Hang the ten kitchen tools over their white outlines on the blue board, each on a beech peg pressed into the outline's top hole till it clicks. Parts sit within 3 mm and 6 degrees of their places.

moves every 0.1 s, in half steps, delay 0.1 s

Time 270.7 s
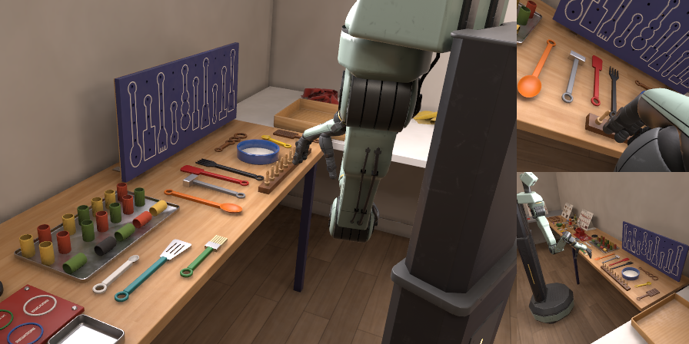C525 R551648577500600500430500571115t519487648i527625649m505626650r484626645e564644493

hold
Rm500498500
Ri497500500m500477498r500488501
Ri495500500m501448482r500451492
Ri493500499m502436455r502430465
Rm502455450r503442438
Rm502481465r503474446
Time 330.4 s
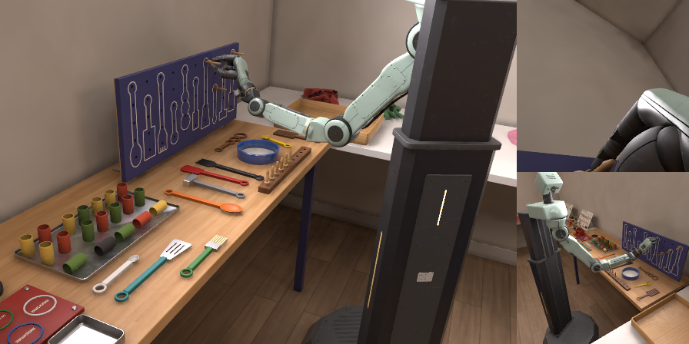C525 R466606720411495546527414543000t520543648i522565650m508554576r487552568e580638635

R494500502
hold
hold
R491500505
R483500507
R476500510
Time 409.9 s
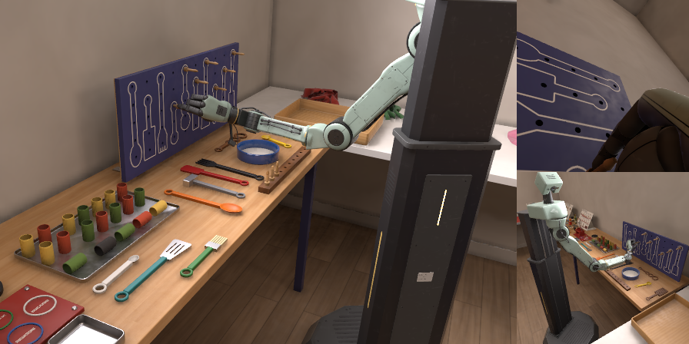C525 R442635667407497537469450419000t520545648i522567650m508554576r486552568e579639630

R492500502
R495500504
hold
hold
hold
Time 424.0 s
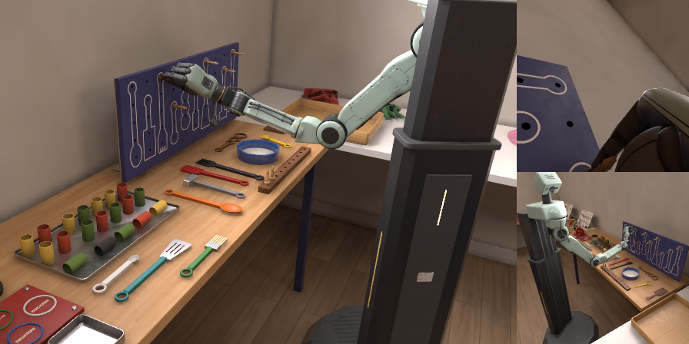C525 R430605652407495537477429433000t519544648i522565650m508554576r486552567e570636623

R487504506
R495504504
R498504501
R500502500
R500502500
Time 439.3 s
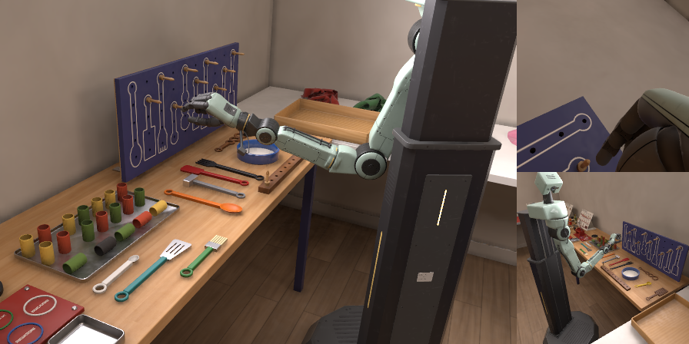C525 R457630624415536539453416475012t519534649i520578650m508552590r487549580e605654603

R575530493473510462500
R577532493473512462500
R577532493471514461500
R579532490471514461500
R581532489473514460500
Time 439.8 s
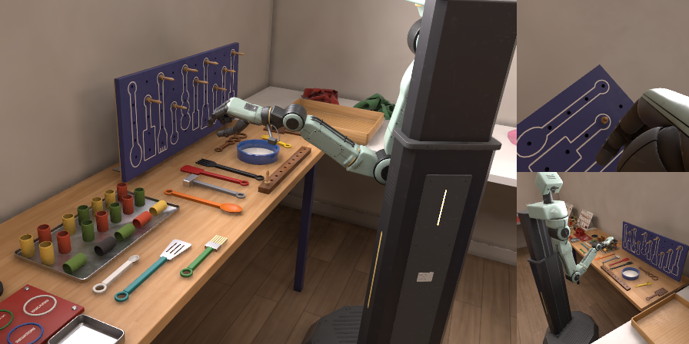C525 R479639622438572531425434502012t519534649i520578650m508552590r487549580e616656601

R582536489472516458500
R582536489470518457500
R584538488471518455500
R586542488471520453500
R580546488472520456500
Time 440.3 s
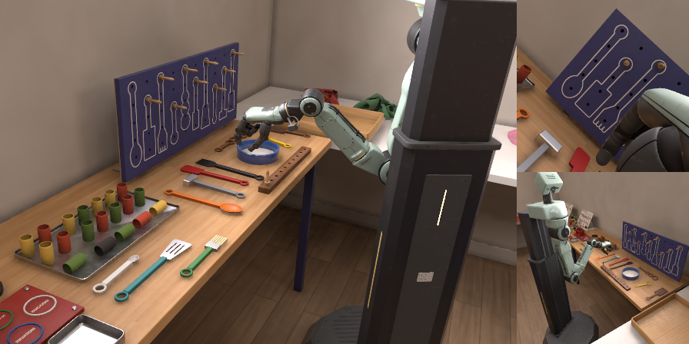C525 R505651617474595514409470529012t519534649i520578650m508552590r487549580e617656601

R566546490477518461500
R544546494484512469500
R518540498493506483500
R502530499498502492500
R498514501
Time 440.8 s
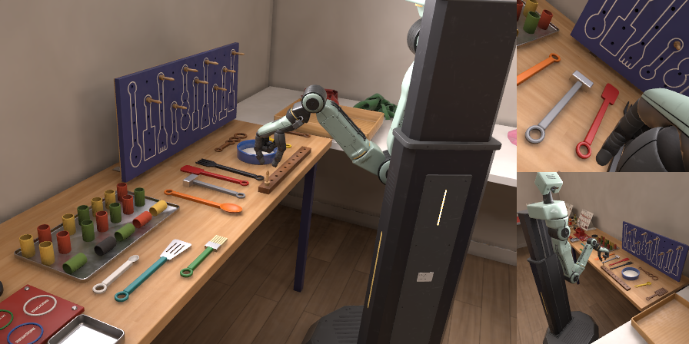C525 R519663614499600500409499542012t519534649i520578650m508552590r487549580e618657601

hold
hold
R498510501
R498520501
R500532500
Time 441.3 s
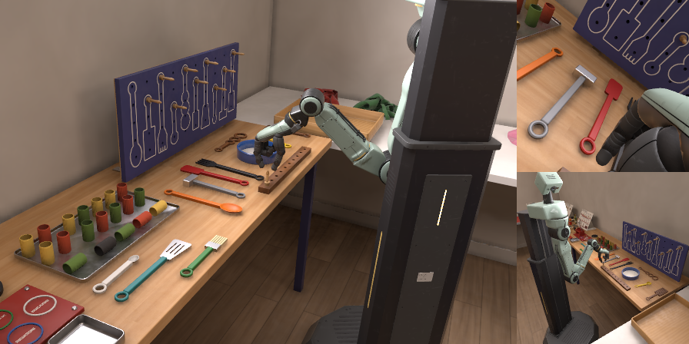C525 R518666614500600500409500542012t519534649i520578650m508552590r487549580e619657601

R500540500
R500540500
R500534500
R502526499
R500514500t500502500i500497500
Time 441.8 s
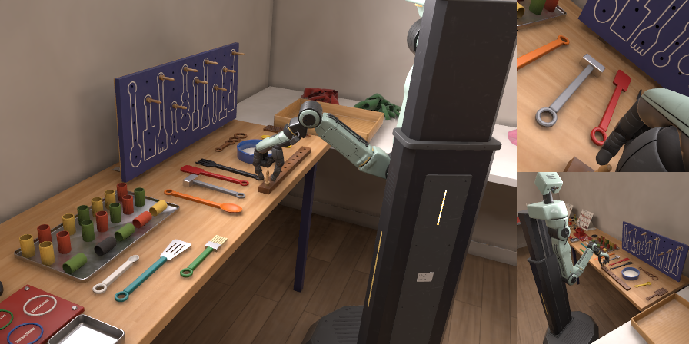C525 R518675614500600500409500542012t519534649i520578650m508552590r487549580e624657601

R500506500t500505500i501494500
Rt500505500i501494500
Rt500505500i501494500
Rt500505500i500494500
Rt500505500i500494500
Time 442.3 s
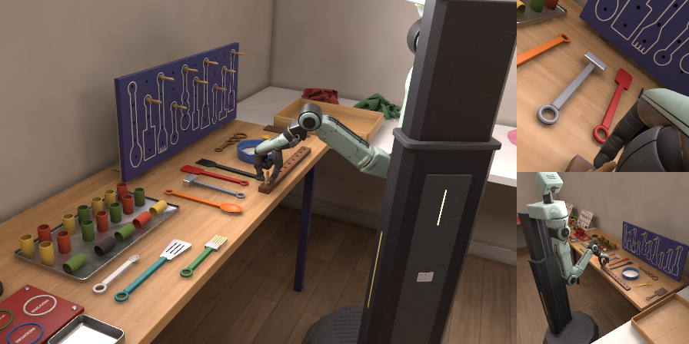C525 R518676614500600500409500542001t519541649i521570651m508552590r487549580e625657600

Rt500505500i501493500
Rt500501499i500497499
Rt500506498i501493497m500500499r500500499
Rt501511496i502488495m501500496r500500496
Rt502517495i502489495
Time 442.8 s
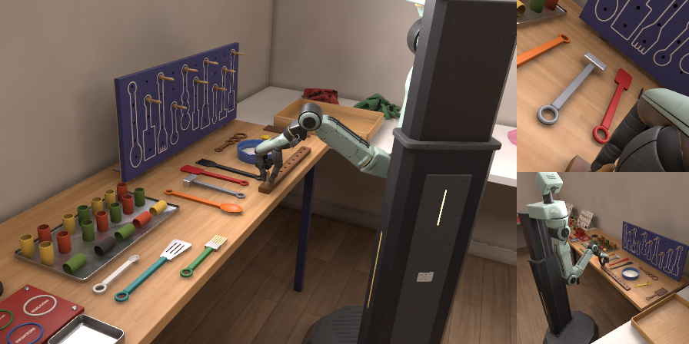C525 R518676614500600500409500542000t519541649i522563650m508552588r487549578e625657600

Rm500500496r500500496
R500498500m500500496r500500497
R500484500t502514495i502487494m500500496r500500497
R498470501t502512496i503485494m500500496r500501497
R494458500502498506500
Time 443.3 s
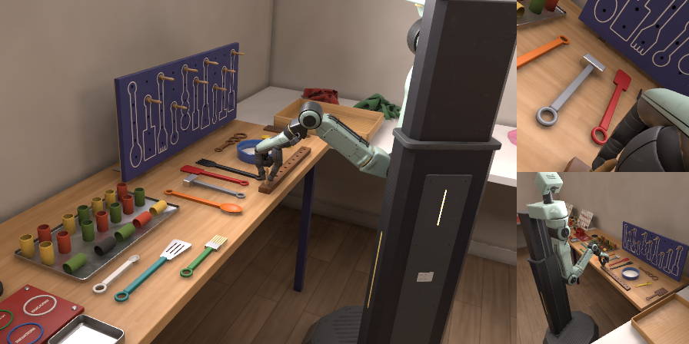C525 R518673614500600500409500542000t519545648i522567650m508552582r487549573e623657601

R484450501505494511500m500500496r500501497
R462444499510486520500
R437440499516480531500m500501497r500501497
R418434498523478539500
R405432498526476544500
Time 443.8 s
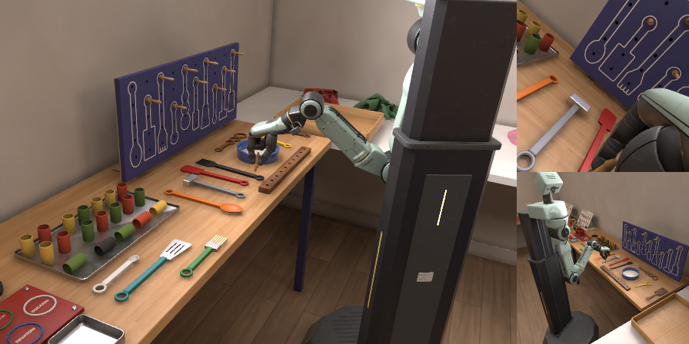C525 R504657615477597511407474528000t520545648i523567650m508553577r487551568e618657601

R400432496528474548500m500501499r500501499
R400432496528476548500
R400432496528478550500
R398432494530480549500
R400434494530482549500
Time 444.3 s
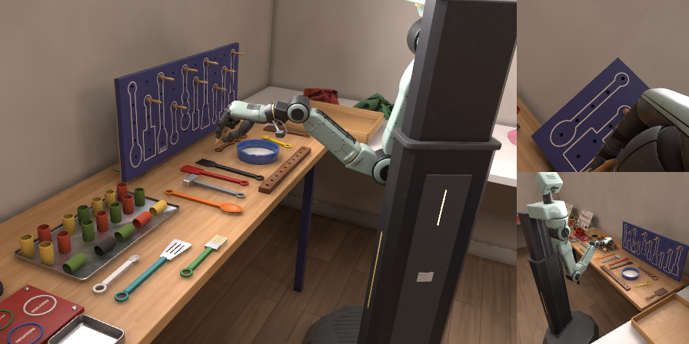C525 R475637615436572526425435495000t520545648i523567650m508554576r486552568e610655601

R403436493530486549500
R405438490529490547500
R406440488529492547500
R408442489529494545500
R410446488526498542500
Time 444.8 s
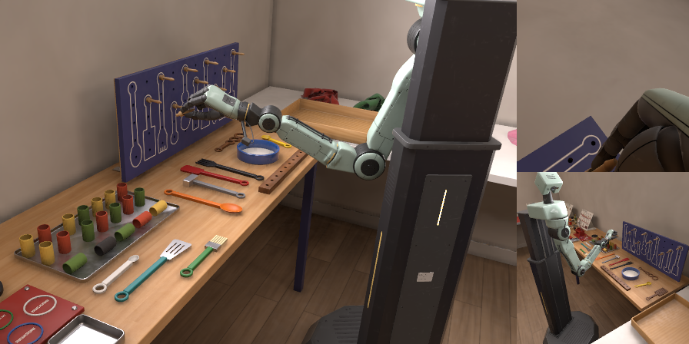C525 R447618613411530534459415468000t520545648i523567650m508554576r486552567e593651602

R415450489523500541500
R422456491521502535500
R431466494517504528500
R444478501510504520500
R458490507505502511500
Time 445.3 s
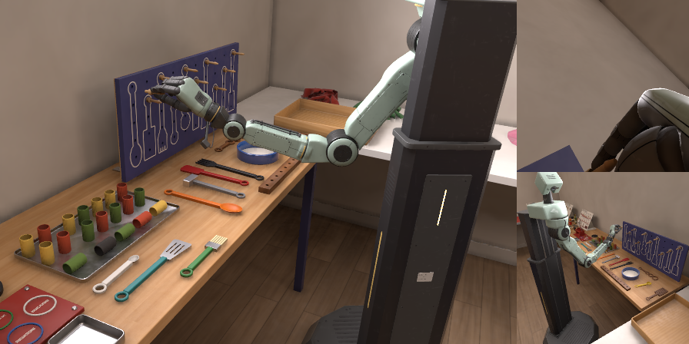C525 R427606612408497539483413453000t520545648i523567650m508554576r486552567e572640603

R470496511
R480500510
Rt503512496
hold
hold
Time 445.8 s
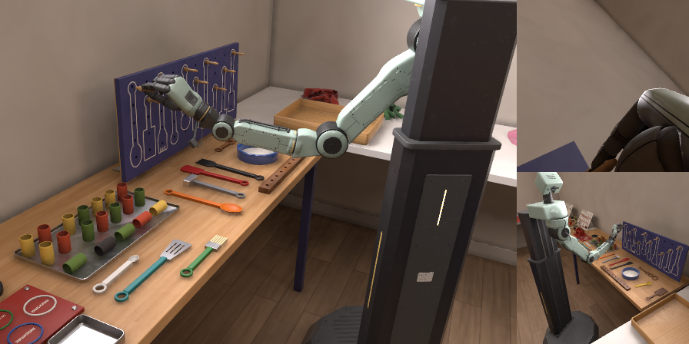C525 R422605614408495539484414452000t520545648i523567650m508554576r486552567e567636604

R493502504
R486504509
R485502507
R489502505
R493496504
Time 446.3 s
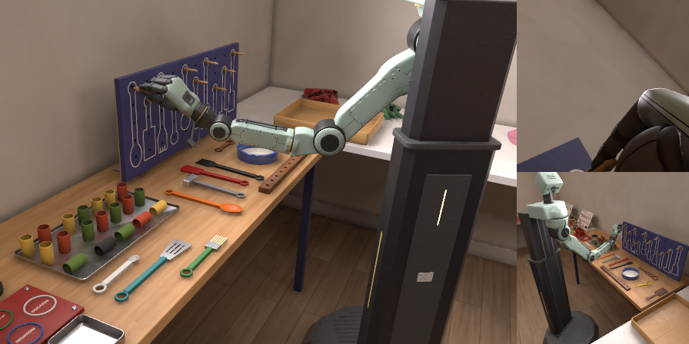C525 R419606615408495539484414452000t520545648i523567650m508554576r486552567e564634605

R495494504
R495496504
R493498504
R493500504
R492500502
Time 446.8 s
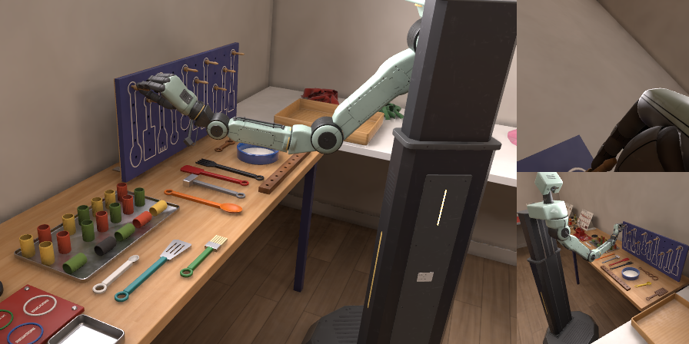C525 R418605616408495539484414452000t520545648i523567650m508554576r486552567e562633606

R494500502
hold
hold
hold
R491500505
R483500507
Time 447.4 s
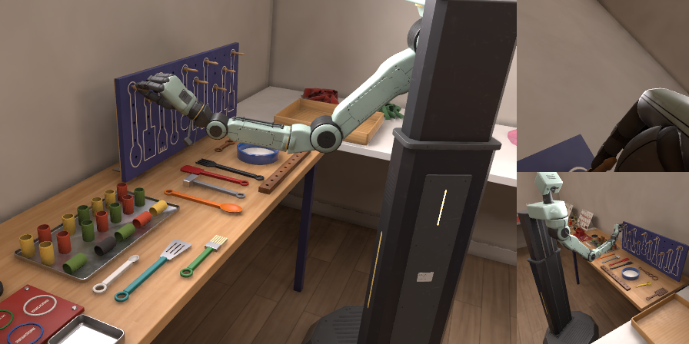C525 R417605616408495539484414452000t520545648i523567650m508554576r486552567e561632606

R476500512
R473500513
R471500513
R476502512t501512496
hold
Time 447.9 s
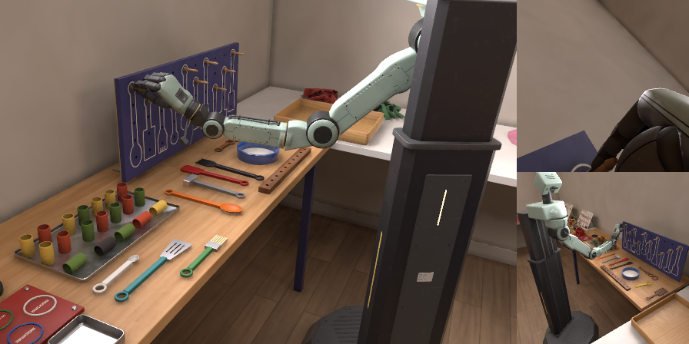C525 R414605617408495539485414452000t520544648i523566650m508554576r486552567e558629606

R480502510
R487502506
R497502503
R500502500
R502502499
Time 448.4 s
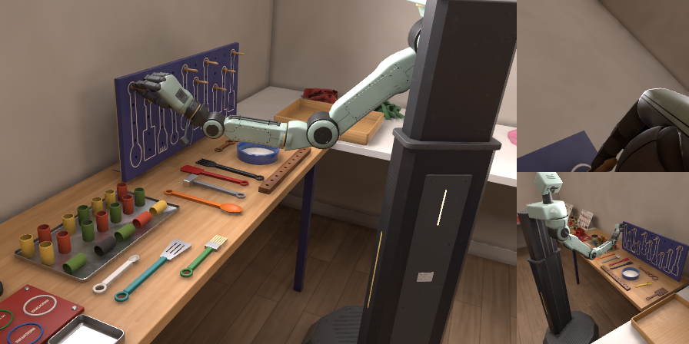C525 R415605617408495539485414452000t520544648i523566650m508554576r486552567e559630606

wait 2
Rt501510497i501489496
Rt500503499i500496499
Rt500499500i500501500
hold
Rt500499500
Ri500500499
Rt501497500i500502500
Rt500493500i499509499m500499503r500499503
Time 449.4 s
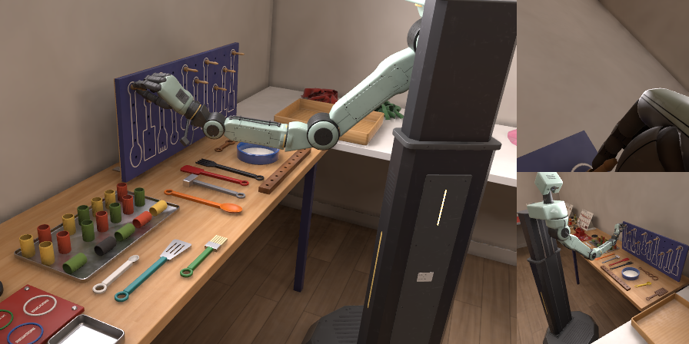C525 R415606617408495539484414452001t519542648i522569650m508554576r486552567e559630606

Rt500492501i498512500m500499504r500499506
Ri498508500m500499509r500499506
Rt500498500i499502500m500500506r500499507
Ri500499500m500501505r500499506
R504498499m500500503r500498505
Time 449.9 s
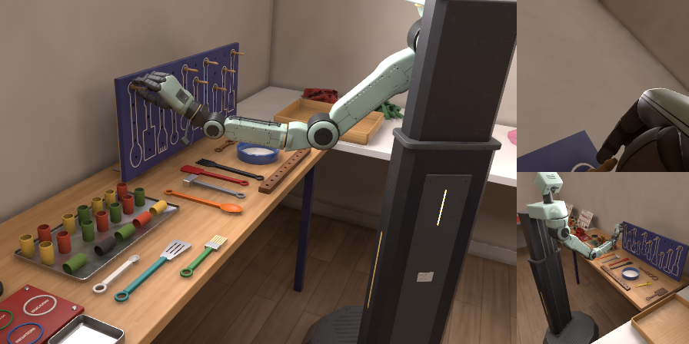C525 R415606617408495539484414452013t519534648i521579650m508553585r487550577e559630606

R513498494m500500503
R524500488
R541500483m500500502
R555500476
R568500470m500500502
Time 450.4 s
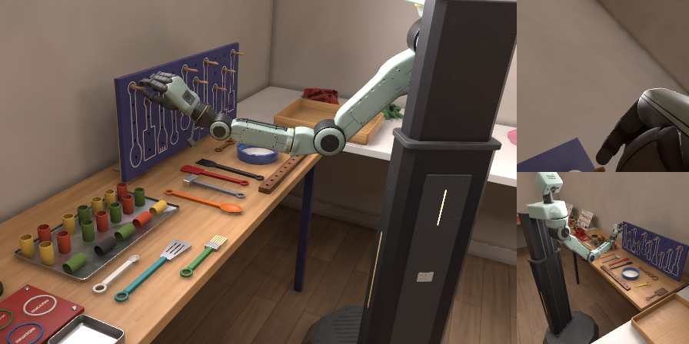C525 R423606613408495539484414452012t519535648i521579650m508553588r487548580e568637604

R571500467
R566500471
R554498477
R529500487
R509500495
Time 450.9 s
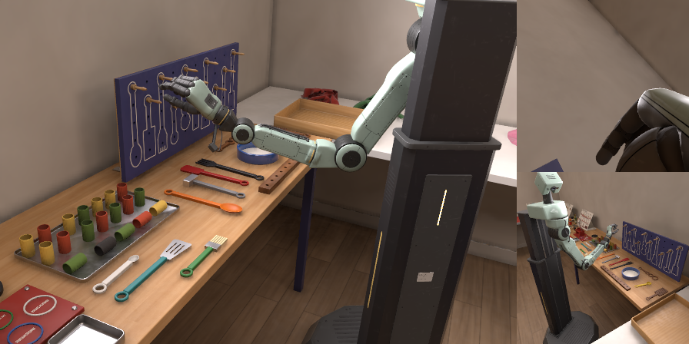C525 R439605606408495539484414452012t519535648i521579650m508553590r487548580e582646601

hold
hold
Rt500499501
Rt500495502i500507502m499500505
Rt500481503i502521503m498506526
Rt501470502i504533502m498531550
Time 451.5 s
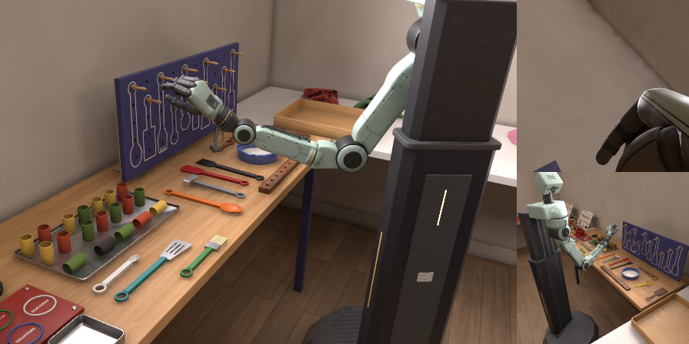C525 R439605606408495539484414452018t519531650i521583651m508552593r487548580e582646601

Rt500461498i508534498m500559551
Rt500471496i507524496m501558530
Ri505512497m501542509
Rm501520500
hold
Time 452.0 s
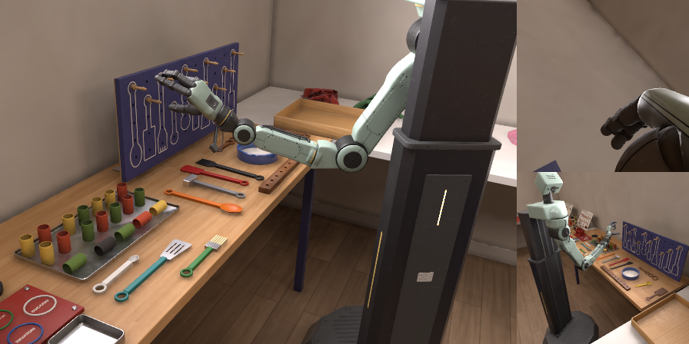C525 R438605606408495539484414452115t519488648i530624650m507620650r487548580e582646601

Rt500499500i501501500
R500502500t500506501i501498500m500498500
R497510497500500494500t500510501i500495500m500494500
R494520494501500483500t500512501i500493500m500491500
R491530490504500472500t500509501i500494499m500490500
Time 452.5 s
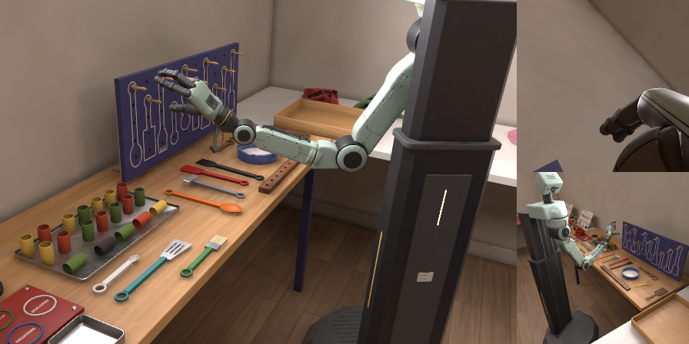C525 R438607606408498539481414452107t519494648i530617652m508621650r487548580e583646601

R486540490505498463500t500506500i500495498m500489500
R486544490506498458500t500503498i500494499m500489500
R488544487506496458500t500502498i500492500m500489500
R489544485506494458500t500505499i500490500m500490500
R489548487505492455500t500508500i500489500m500490500
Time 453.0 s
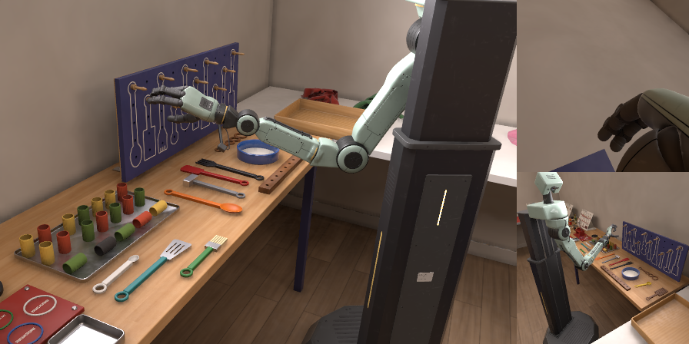C525 R434620603412529538454429447083t519504649i530606650m508604650r487548580e581646600

R490556488503488449500t500510500i500490500m500489500
R491558490502484447500t500511500i500490500m500489500
R494562494504478444500t500511500i500489500m500489500
R496564495501474443500t500511500i500489500m500489500
R499562496499470444500t500510500i500489500m500495500
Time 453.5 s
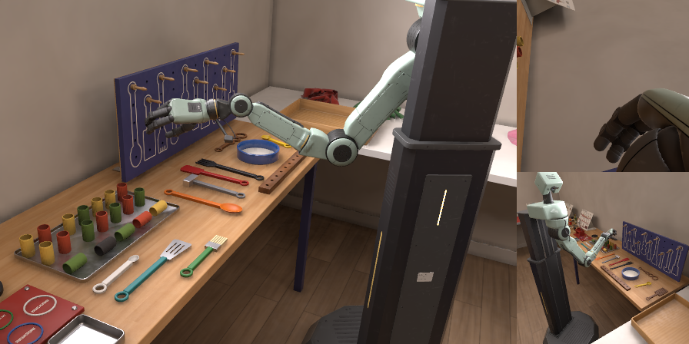C525 R433638600431567528435459436050t519519649i530589650m508587650r487548580e569638603

R504560499500468446500t500510500i500495500m500495500
R508556500499468450500t500501500i500499500m500499500
R511552501498470453500t500502499i500497499m500496499r500500499
R513546500498474459500t500501500i500498500m500499500r500501500
R513544500497476463500t500504500
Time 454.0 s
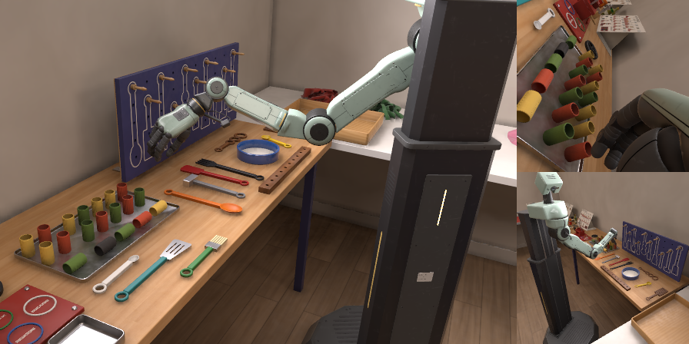C525 R436655598464592512444489418033t519528648i530581650m508580649r487548579e552622610

R513544500499478469500r500500501
R513540500498482473500i500498500m500499500
R511536501498488480500t501506499i500496499m500496499r500500498
R506530500498492488500t500499500i500499500m501500500r500500499
R504526501t500501500i500501500r500500501
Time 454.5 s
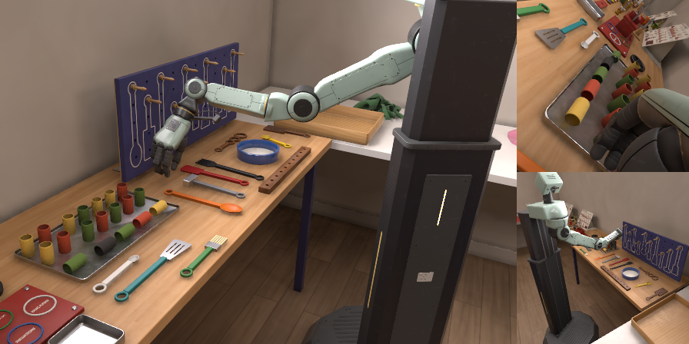C525 R440667598486599506457499410025t520533648i530577650m508578649r487549579e541607613

R501520502m500502501r500500501
R500512500500500500500
hold
hold
R502502499t500499500m500499499
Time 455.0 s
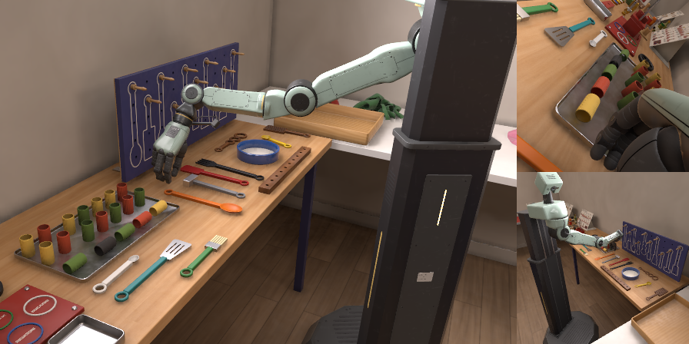C525 R440670598487599506458500409028t520533648i530579650m508580650r487549580e541606613

R510506497499500498500t500503500i500498500m500497499
R518514492499500496500
R531520486498500492500t500500501i500499500m500500501
R544526480495500491500t500499500m500501500
R550528478495500491500t500506498i500496499m500497499r500500498
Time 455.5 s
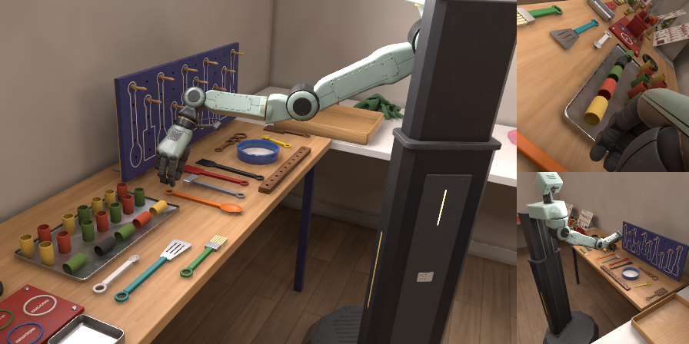C525 R445674596491600504458500409025t520534649i530577650m508578650r487549580e545613611

R552528479495500489500t500502500i500499500m500499500r500499500
R547526481496498489500t500503500i500499500m500499500r500499500
R539526484497498490500t500506499i500498499m500497499r500500497
R524524488t500499500i500501500m500500501r500500501
R511520495m500501501
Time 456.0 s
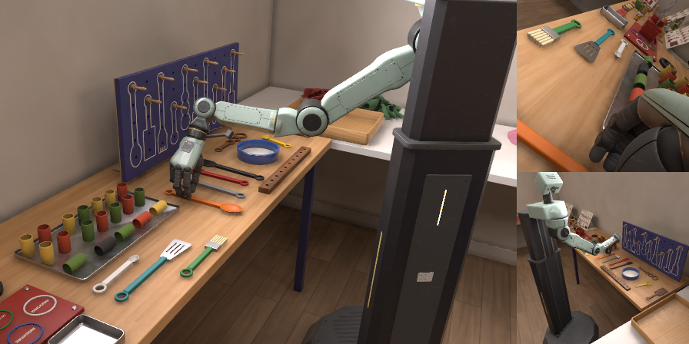C525 R458681590499600500458500409015t520540648i530575649m508575649r487548577e552622610

R504512499r500500502
R502508499t500497501
R500504500t500499501
hold
Rt500503500i500498500m500496500
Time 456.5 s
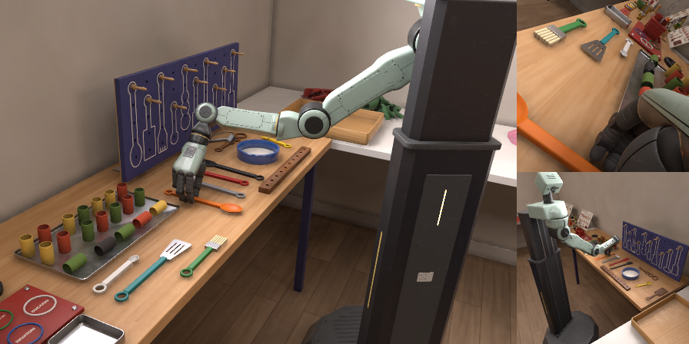C525 R459683590500600500458500409021t520536649i530577650m508576650r487548580e552622609

Rt500505500i500496500m500495500
Rt500505500m500494500
Rt500506500i500496501m500494500
Rt500504499i500496500m500499499
Rt500502499i500495500m500500499
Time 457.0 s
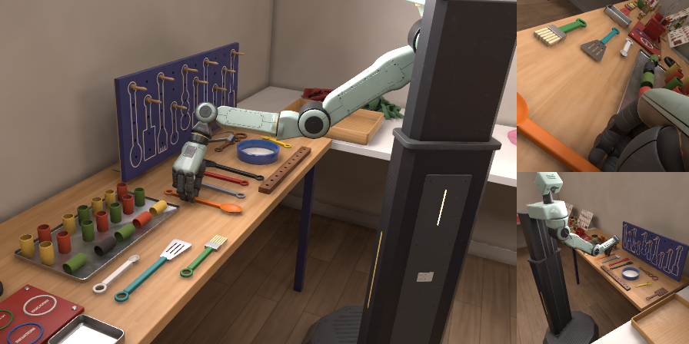C525 R459683590500600500458500409014t520538650i531572650m508571651r487548580e552622609

Rt500503499i500498500m500498499
Rt500510498i500497499m500494499r500500499
Rt501517495i499494497m500492497r500500497
Rt502522493i498491497m499491496r500500496
Rm499491496
R500500500r500500497
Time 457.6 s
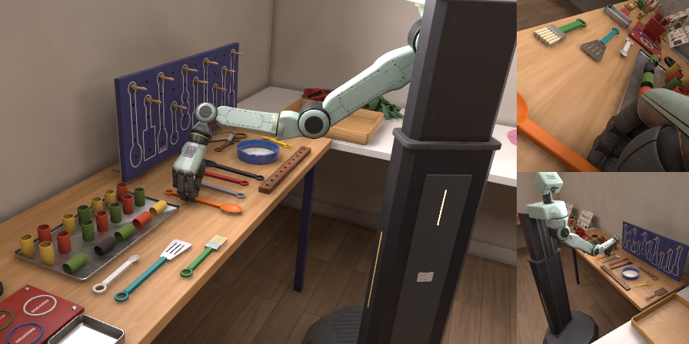C525 R459683590500600500458500409011t520540649i530570650m508570650r487548576e552622609

Ri499491497r500500497
R500500500r500500497
Rr500501497
Rr500501497
hold
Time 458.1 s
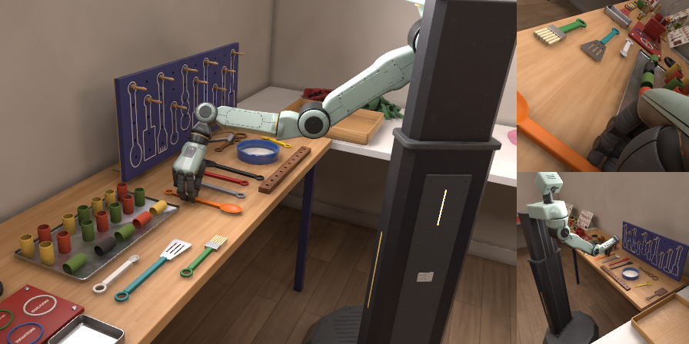C525 R459683590500600500458500409011t520540649i531570650m508570650r487549572e552622609

R500490500r500501497
R500474500
R496456501499500503500
R487440504500498508500t502520494r500502499
R472426511503494522500
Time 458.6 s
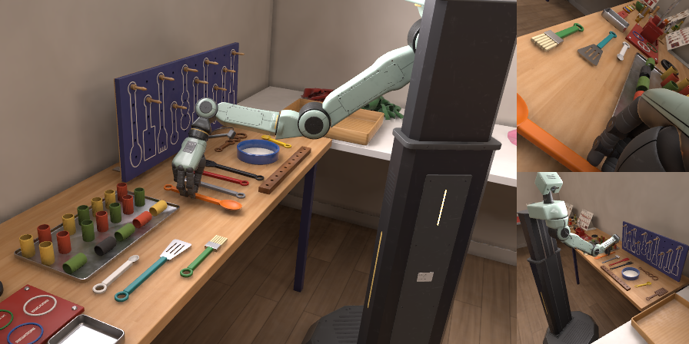C525 R458676590498600500459499409011t520540649i531570650m508570650r487550568e552622610

R455414516505490536500
R447410519509490548500
R450408520511492555500
R460416519515494560500
R470424518517498562500
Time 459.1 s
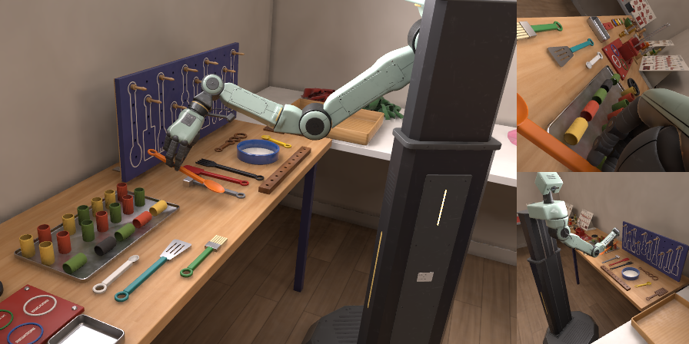C525 R444652595458590506468492406011t520540649i531570650m508570650r487552567e556626610

R480438517520500563500
R486448515522502562500
R492460515523506560500
R495470516525508559500
R493476519527510559500
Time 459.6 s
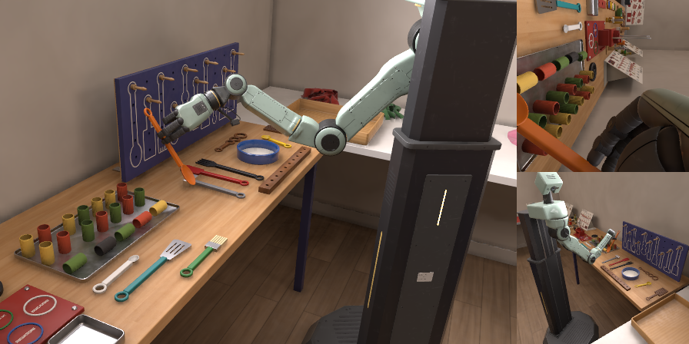C525 R437635600417550523470494405011t520540649i531570650m508570650r487552567e571640607

R490480522528514556500
R481484527526516549500
R471488528519516540500
R466492525513512527500m499490495
R471500520507506515500
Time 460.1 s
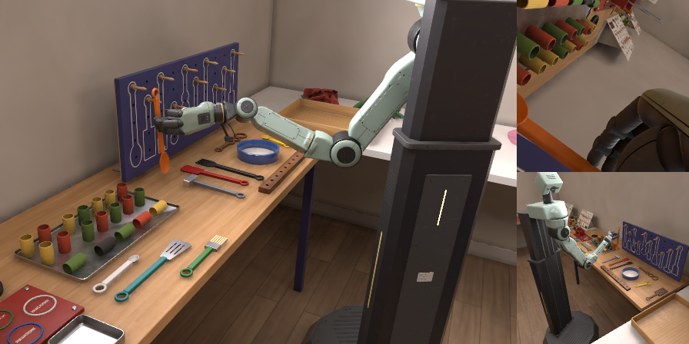C525 R432628608409504540460500408011t520540649i531570650m508570650r487552567e578644605

R479502513
R491502505
hold
hold
hold
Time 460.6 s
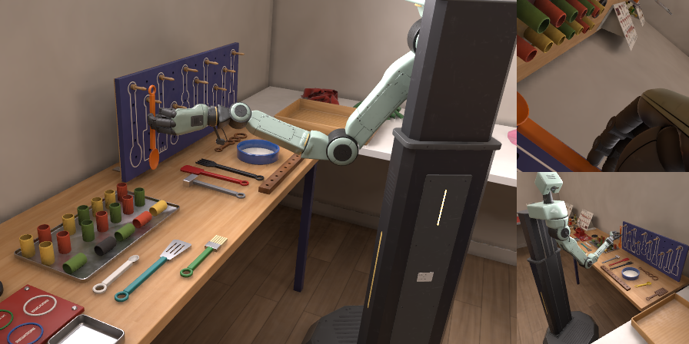C525 R428628610409500542458500409011t520540649i531570650m508570650r487552567e576642606

R494500502501500497500
R487498504503498495500
R480496508
R474498512501500497500
R471500513
R469498514
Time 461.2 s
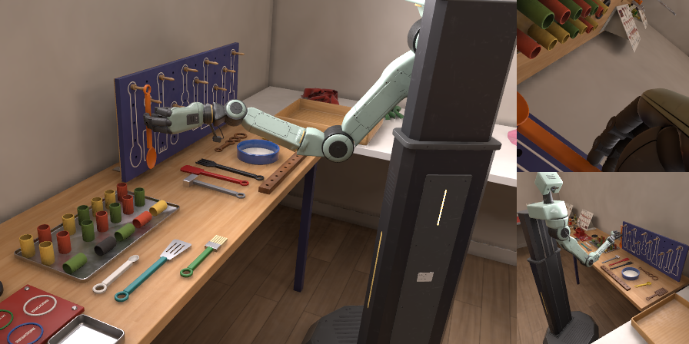C525 R423628612409502541459502409011t520540649i531570650m508570650r487552567e570638607

R474500512
R482500508
R491498505
hold
R500500500
